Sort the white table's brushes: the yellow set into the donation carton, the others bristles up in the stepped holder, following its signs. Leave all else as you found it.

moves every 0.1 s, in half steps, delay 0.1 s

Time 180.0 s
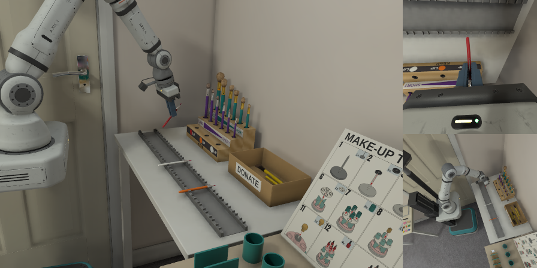C520 R478601574527593523447494584006e414477522

R536488516521494464500
R539488518521496464500
R539490519521496464500
R544492520521496464500
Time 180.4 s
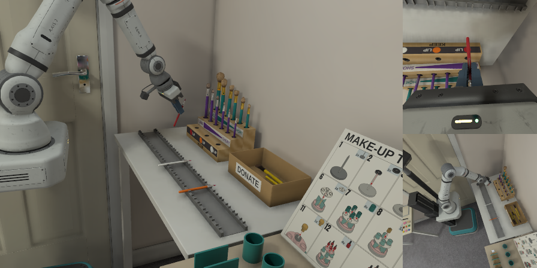C520 R485599578548580537442496582006e415478522

R547494523521496464500
R550498527519496467500
R551500530518496469500
R547502530514498479500
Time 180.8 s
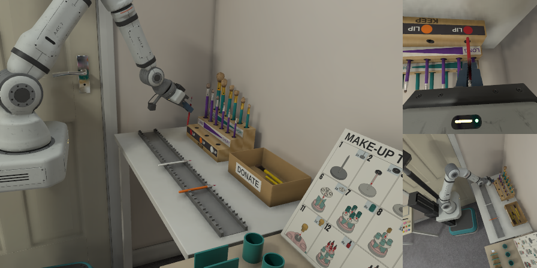C520 R496599583563561548440499580006e421483526

R539504526509498487500
R524502516504500493500
hold
hold
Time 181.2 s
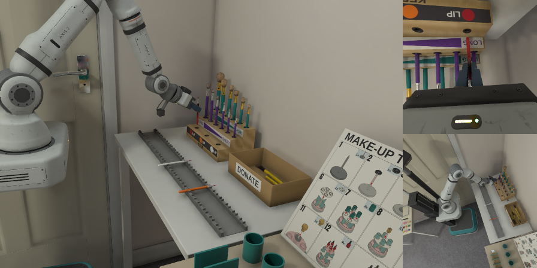C520 R501600587567555551439500579006e425487529

hold
R498510501
R498518499
R498524499
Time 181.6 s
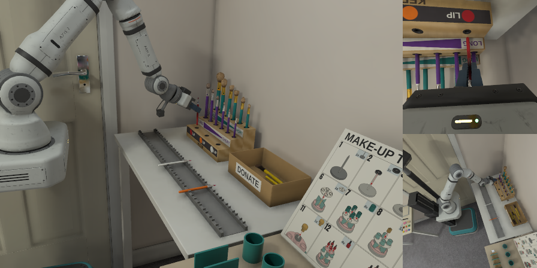C520 R501601587567555551439500579006e426488529

R499524498
R500530500
R500536500
R500540500
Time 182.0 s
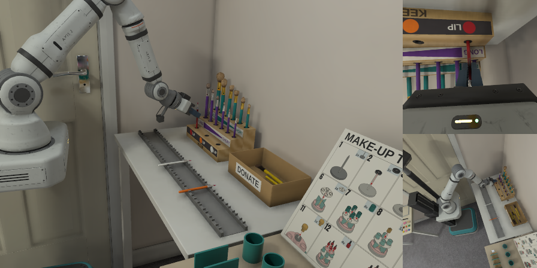C520 R501607587567555551439500579006e429492532

R498536501
R500522500
hold
hold
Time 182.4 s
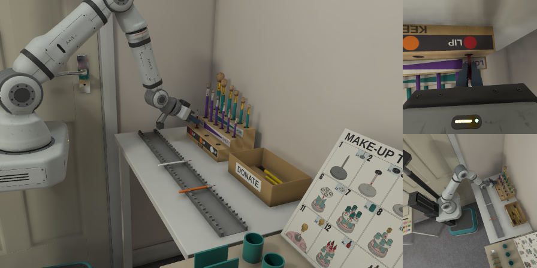C520 R501613587567555551439500579006e432496534

hold
hold
R500500500500500500520
hold
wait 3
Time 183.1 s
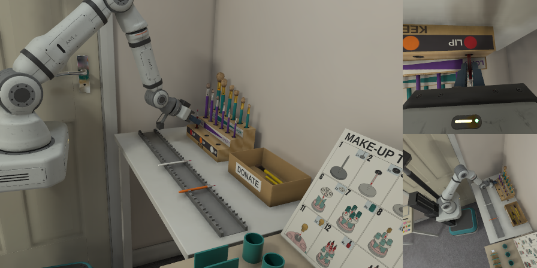C520 R501613587567555551439500579019e432496534

hold
hold
hold
R486488488
R473480473499500502500
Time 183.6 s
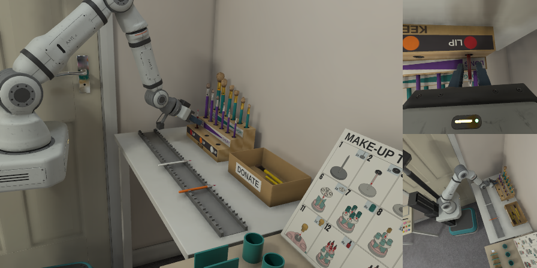C520 R501613586567555551439500579026e431495533

R468478443490502509500
R476488420481504518500
R487494402474504525500
R495496395470506526500
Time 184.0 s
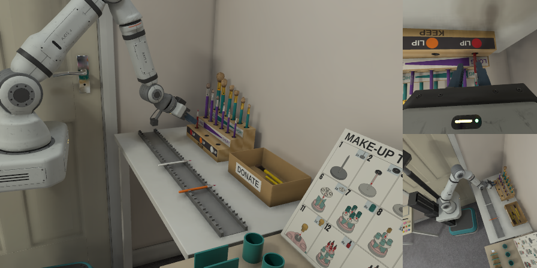C520 R495609574562564545441502580026e426486524

R501498393471508528500
R504500394471508530500
R506502396471506530500
R508502395471506530500
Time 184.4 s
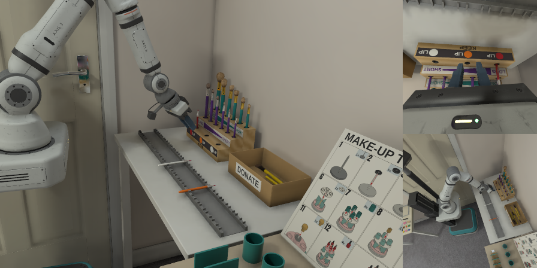C520 R495609552549583527443507582026e424480514

R508502397472508532500
R510502397473508533500
R513504398475508535500
R512506400477508534500
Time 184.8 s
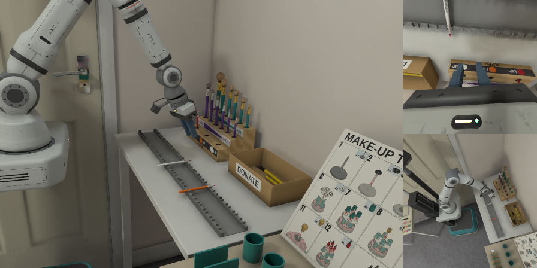C520 R496609531530595509445510583026e427480507

R510506403477508534500
R511506405477508534500
R509506407479508536500
R510508409481508535500
